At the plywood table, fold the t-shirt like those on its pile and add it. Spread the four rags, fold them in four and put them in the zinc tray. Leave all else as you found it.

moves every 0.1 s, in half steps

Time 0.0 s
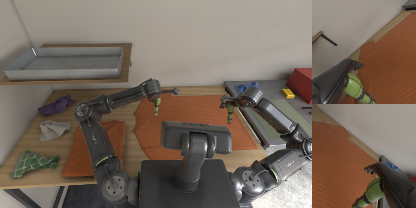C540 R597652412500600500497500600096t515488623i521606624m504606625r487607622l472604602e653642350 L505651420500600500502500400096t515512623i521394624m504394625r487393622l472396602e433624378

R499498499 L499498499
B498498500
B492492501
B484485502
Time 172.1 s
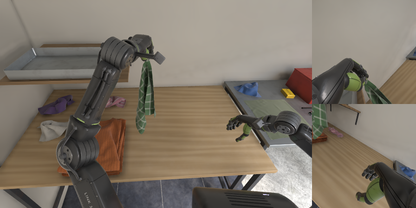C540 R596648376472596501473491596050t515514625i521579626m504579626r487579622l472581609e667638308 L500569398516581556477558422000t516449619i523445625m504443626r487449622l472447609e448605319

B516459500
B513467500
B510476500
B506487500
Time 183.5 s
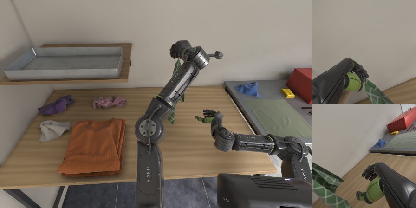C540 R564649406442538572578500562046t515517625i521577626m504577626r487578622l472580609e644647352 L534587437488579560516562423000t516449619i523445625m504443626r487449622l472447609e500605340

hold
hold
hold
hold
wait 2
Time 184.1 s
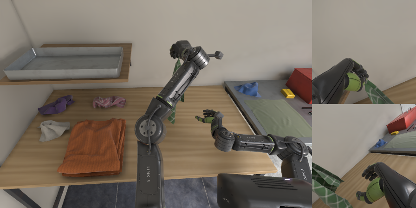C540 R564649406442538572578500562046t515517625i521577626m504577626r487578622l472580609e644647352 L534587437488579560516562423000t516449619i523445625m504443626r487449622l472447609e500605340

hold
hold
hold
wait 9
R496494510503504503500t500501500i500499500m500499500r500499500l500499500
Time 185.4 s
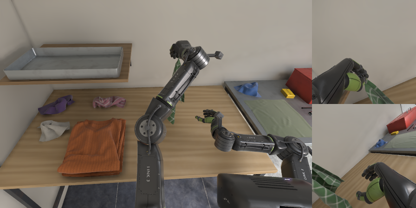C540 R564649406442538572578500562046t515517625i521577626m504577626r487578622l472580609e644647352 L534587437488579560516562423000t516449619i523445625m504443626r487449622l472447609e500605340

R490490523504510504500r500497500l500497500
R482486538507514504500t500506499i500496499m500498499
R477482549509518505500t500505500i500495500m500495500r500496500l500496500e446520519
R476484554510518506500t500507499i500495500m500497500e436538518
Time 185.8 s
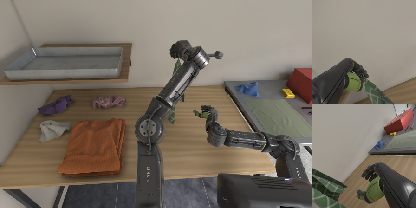C540 R561646414449532579584500554038t515521624i521573625m504575625r487574622l472576609e636649355 L534587437488579560516562423000t516449619i523445625m504443626r487449622l472447609e500605339

R476488554509516505500t500502500m500496500r500497500l500497500e443536513
R479492551506510502500t500504499i500497499m500499499e452528508
R480496544t501508499i500495499m500497500r500498500l500498500e459520507
R480504538t500500501i500499500m501500500e466516505
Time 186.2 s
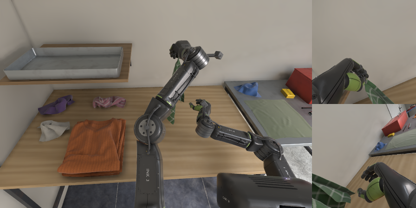C540 R556645426454528584588500548028t515527623i521568625m504571625r487571622l472573609e626655357 L534587437488579560516561423000t516449619i523445625m504443626r487449622l472447609e500605340

R481506534501500501500t500503500i500497500m500498500e473508503
R484508524t499496501i500502501r500499500
R488510513m500499500
R493506505i500502500
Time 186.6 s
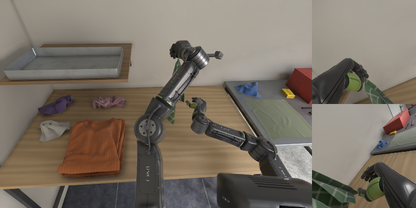C540 R553647432454528584588500548029t515526624i521569626m504569625r487570622l472572609e621657358 L534587437488579560516562423000t516449619i523445625m504443626r487449622l472447609e500604340

Rt500499500
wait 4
R501498499
hold
R501496499
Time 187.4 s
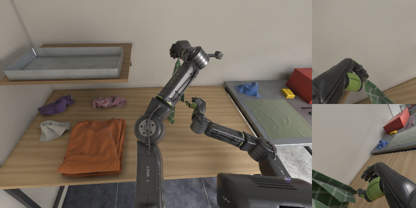C540 R553647432454527584588500548030t515525624i521569625m504570625r487570622l472572609e621657358 L534586437488579560516562423000t516449619i523445625m504443626r487449622l472447609e500604340

hold
hold
R496500504
R492502512
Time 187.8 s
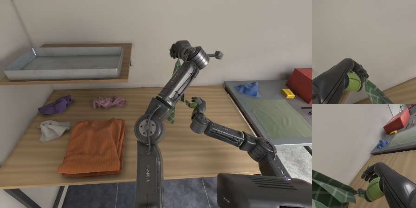C540 R552648433454527584588500548030t515525624i521569625m504570625r487570622l472572609e621657358 L534586437488579560516562423000t516449619i523445625m504443626r487449622l472447609e500604340

R488504519
R484504524
R483506525
R486504525
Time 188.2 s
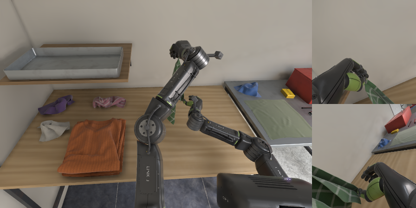C540 R549649439454527584588500548030t515525624i521569625m504570625r487570622l472572609e617657358 L534587437488579560516562423000t516449619i523445625m504443626r487449622l472447609e500604340

R488504519
R491500513
R495500506
hold
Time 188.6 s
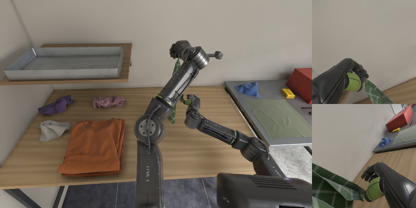C540 R548650442454527584588500548030t515525624i521569625m504570625r487570622l472572609e613657358 L534587437488579560516562423000t516449619i523445625m504443626r487449622l472447609e500604340

hold
hold
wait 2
R500496497t500502500r500495500l501494500
R497496497t501508499i500497500m500499500
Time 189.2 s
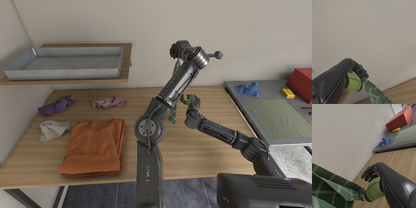C540 R548650442454527584588500548030t515525624i521569625m504570625r487569622l472571609e613657358 L534586437488579560516562423000t516449619i523445625m504443626r487449622l472447609e500604340

R496496496t500504500i500496500m500496500r500497500l500497500e496492502
R496498496t500503500i500496500r500497500l500498500
R498498496i500496500m500496500r500498500l500498500
R498498496t500502499i500499500m499500500r500496500l500496500
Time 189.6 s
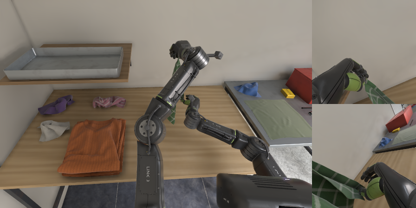C540 R547650441454527585588500548020t515530624i521565625m504565625r487564622l473566610e613656359 L534587437488579560516562423000t516449619i523445625m504443626r487449622l472447609e500605339

R497498495t501512496i500494498m500498499l500496500
R496498496t500503500i500495500m500496500r500496500l500496500
R496498496i500497501
Rt499497502i500498501m500497501r500496500l500497500
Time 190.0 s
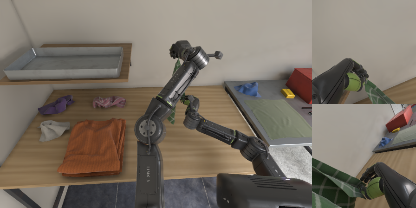C540 R546650441454527585588500548011t515535624i521560625m504562625r487559622l472561609e612656359 L534586437488579560516562423000t516449619i523445625m504443626r487449622l472447609e500605339

R497496495t500502501i500497500m500496500
Ri500494500m500495500r500495500l500494500
R496496496t500504500i500495500m500495500r500494500l500494500
Rt500505500i500494500m500495500r500494500l500494500
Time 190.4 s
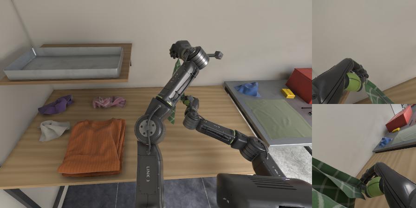C540 R546650441454527584588500548004t515537624i521555626m504557625r487554622l472556610e612656359 L534586437488579560516562423000t516449619i523445625m504443626r487449622l472447609e500605339

Rt500505500i500494499m500495500r500494500l500494500
R500498497t500505500i500494499m500495500r500495500l500495500
Rt500507499i500494498m500495500
Rt500508499m500495500
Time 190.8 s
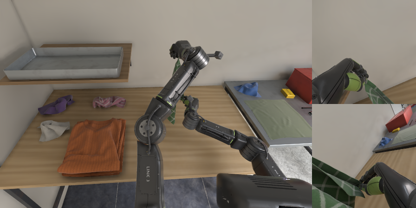C540 R545650440454527585588500548000t515539625i522552626m504551626r487547622l472549610e612656359 L534587437488579560516562423000t516449619i523445625m504443626r487449622l472447609e500605339

Rt500510497i499493498m500498499
Rt502522491i498487495m501495497
Rt504533484i497480492m501491495
Rt504534483i497480491m501491495
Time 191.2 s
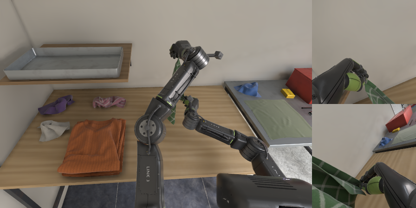C540 R545650440454527584588500548000t515542625i522551626m504551626r487547622l472549610e612656359 L534587437488579560516562423000t516449619i523445625m504443626r487449622l472447609e500605339

hold
hold
hold
hold
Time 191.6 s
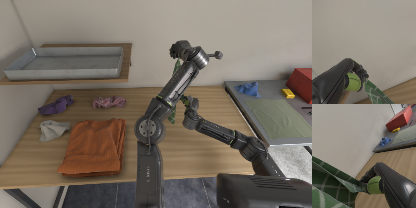C540 R545650440454527584588500548000t515542625i521551626m504550626r487547622l472549610e612656359 L534587437488579560516562423000t516449619i523445625m504443626r487449622l472447609e500605339

hold
hold
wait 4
R508496500499494499500 L497500497
R518492500498488496500 L496502499499502499500
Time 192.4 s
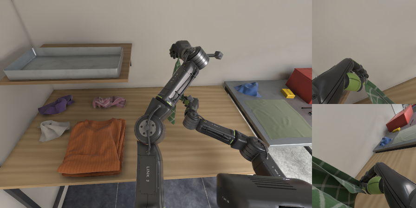C540 R546650441453528584587500549000t515542625i521551626m504550626r487547622l472549610e613656359 L533587437488579560516562423000t516449619i523445625m504443626r487449622l472447609e500605339

R528488501500480494500 L493506499499504499500
R534484501498474493500 L490508499498506496500
R537482501497472492500 L487512499497508495500
R537478501498472490500e567484490 L486514498497508495500e470508500
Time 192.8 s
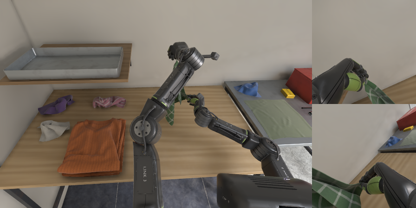C540 R552647441441532574577496563000t515542625i521551626m504551626r487547622l472549610e626656357 L532589437492580559514560421000t516449619i523445625m504443626r487449622l472447609e495606340

R536478502499472489500e564480488 L484514499498508493500e469508502
R536478502499472489500 L483514501498508493500
R534476501501474490500 L485518502497508492500
R534476501501474490500 L485518502497510492500
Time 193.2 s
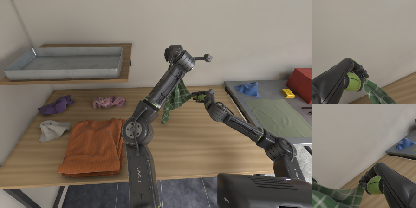C540 R559643441430537561562491578000t514542625i521551626m504551626r487547622l472549610e639652354 L529593438500581558513558419000t516449619i523445625m504443626r487449622l472447609e489609341

R534476504499472489500 L483518501497512492500
R533474505501472487500 L482520500497510489500
R533474505501474487500 L480520501497512489500
R533474505501474487500 L479522503497512489500
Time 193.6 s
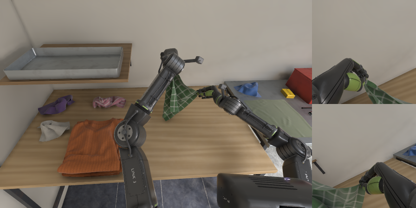C540 R566638442423544546545486588000t514543625i521551626m504551626r487547622l472549610e647647351 L525597439511583555510555417000t516449619i523445625m504443626r487449622l472447609e482613341

R532472507502474486500 L480524501496512486500
R529468507503476484500 L480526501496512486500
R529466507502476483500 L479526503495514488500
R524466506502476483500 L480528504495514488500
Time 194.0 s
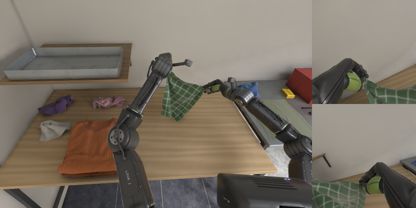C540 R573632443421552532526481595000t514543624i521551626m504551626r487547622l472549610e650641349 L522603440524583551507551414000t516449619i523445625m504443626r487449622l472447609e475619342

R520464504505478483500 L482528502495514488500
R519462503509478481500 L485528502495514488500
R519460503512478481500t505531484 L486528501494512486500
R516460503512480481500 L486528501494512486500
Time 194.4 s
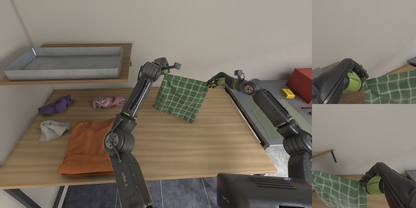C540 R577625444424561522507474596000t514543624i521551626m504551626r487547622l472549610e647637350 L519610440536582545503547412000t516449619i523445625m504443626r487449622l472447609e471626342

R511462502513482482500 L486526501495512488500
R509462502515484484500 L487526502494512489500
R507468501513488485500 L492520500494510492500l500501500
R504476498509492490500 L496514499497506495500
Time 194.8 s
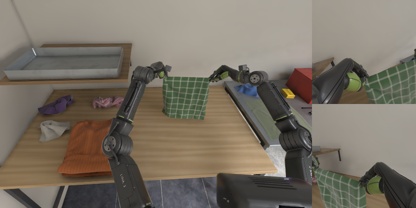C540 R579618445429568520492465593000t514544624i521551626m504551626r487547622l472549610e642632352 L517615441547580537499543410000t516448619i523445625m504443626r487449622l472447609e469630342

R503486497507496495500 L497506497
hold
R500498497
hold
